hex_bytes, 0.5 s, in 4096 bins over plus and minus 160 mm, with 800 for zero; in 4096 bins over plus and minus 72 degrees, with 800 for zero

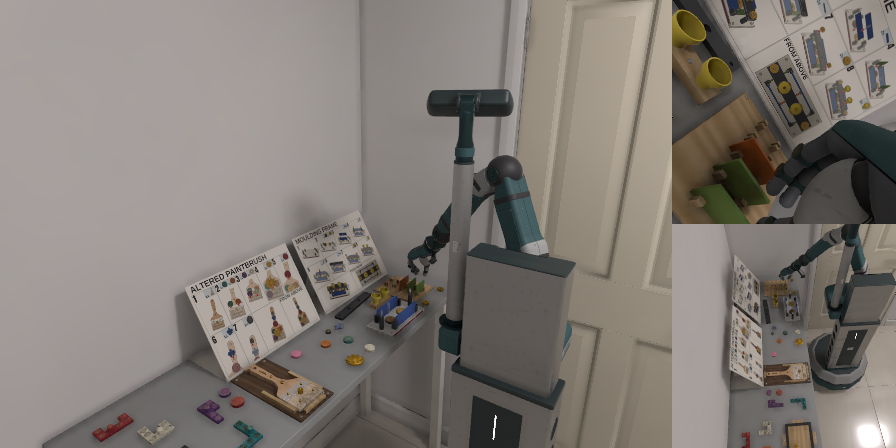R 301 773 1624, 21 94 26, -79 0 62, 19, tips 15 30 124, 23 63 125, 6 64 125. Base. Camera 870, -1 33 94, 100 3 0

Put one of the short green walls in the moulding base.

82E8058A5800800800CF6800800800800800800800800800800800800
